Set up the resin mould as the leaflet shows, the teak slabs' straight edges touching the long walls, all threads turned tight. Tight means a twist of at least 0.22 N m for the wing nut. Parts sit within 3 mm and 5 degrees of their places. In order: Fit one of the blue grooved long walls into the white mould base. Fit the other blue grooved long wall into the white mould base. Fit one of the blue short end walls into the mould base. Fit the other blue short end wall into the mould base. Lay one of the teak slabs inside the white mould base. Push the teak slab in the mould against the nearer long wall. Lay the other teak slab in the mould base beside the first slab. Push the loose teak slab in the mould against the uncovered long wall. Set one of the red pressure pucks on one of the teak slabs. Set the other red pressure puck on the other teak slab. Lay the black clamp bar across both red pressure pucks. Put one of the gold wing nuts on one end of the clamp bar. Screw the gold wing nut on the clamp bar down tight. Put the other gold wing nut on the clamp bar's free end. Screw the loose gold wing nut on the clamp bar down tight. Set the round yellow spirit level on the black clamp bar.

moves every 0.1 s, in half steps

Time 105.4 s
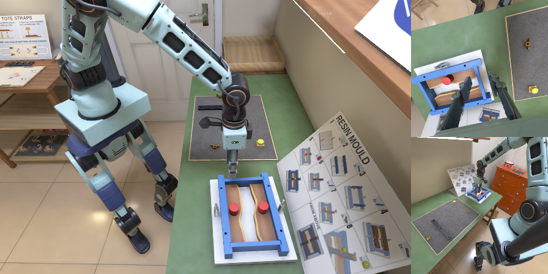C544 R514645371500600499498501600046e447518375

R499502608502502499500
R499500608
R497500609
R499500608
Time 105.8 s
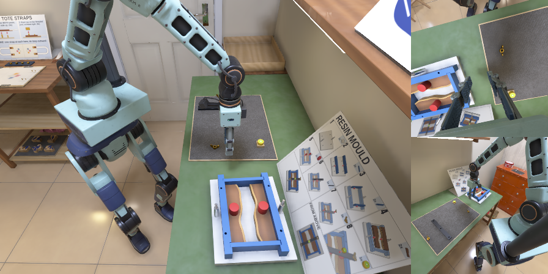C544 R513645395500600499499501600046e449514386

R497500609
R497498609503502501500
R499500608
R499500608
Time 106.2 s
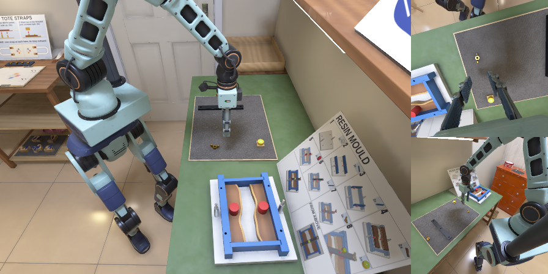C544 R512645418500600500500500600046e453513397

R498500611500500500500
R498500607500502500500
R499500608
R499500608e518510545
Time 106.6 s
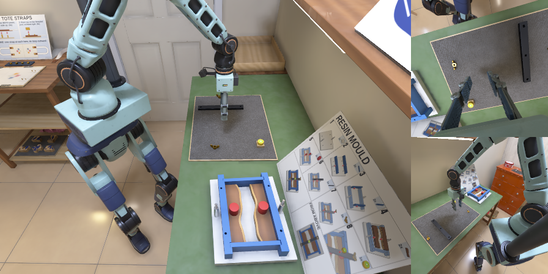C544 R512645442500600499501501600046e457513409

R498500607502502499500
R498500607
R498500611
R497502609
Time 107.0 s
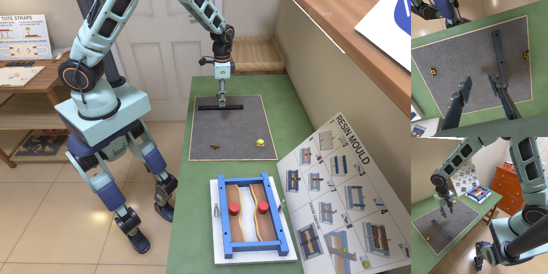C544 R511645465500600499502501600046e461516420

R498508607
R499530588502502499500
R499552567
R499556535
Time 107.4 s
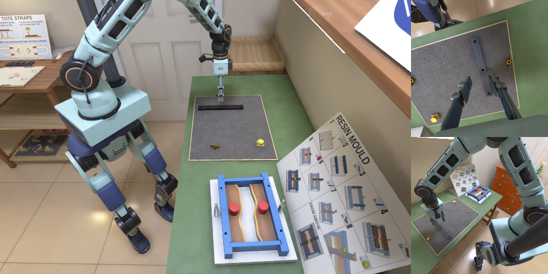C544 R510653483500600499503501600046e466523433

R501544513
R501524502
R500510500
hold
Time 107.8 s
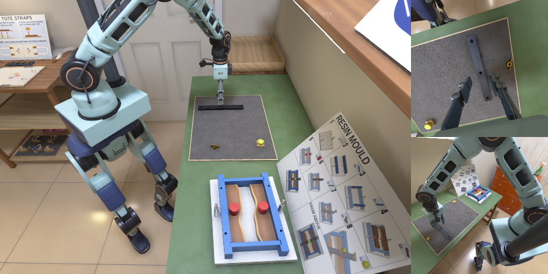C544 R510658483500600500503500600046e468527435

hold
hold
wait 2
R501518502
R503538505
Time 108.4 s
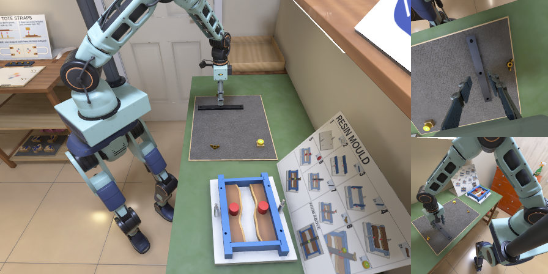C544 R510660484500600500503500600046e469528436

R503550505
R502550503
R500538500
R500526500
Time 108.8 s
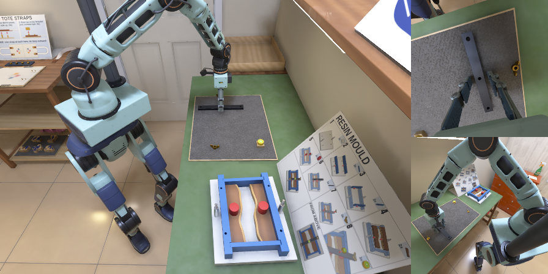C544 R511669484500600500503500600046e472534439

hold
hold
R500500500500500500490
R500502500500500500469
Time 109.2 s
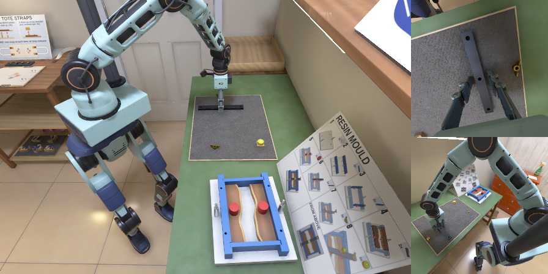C544 R511670484500600500503500600040e473535439

hold
hold
hold
hold
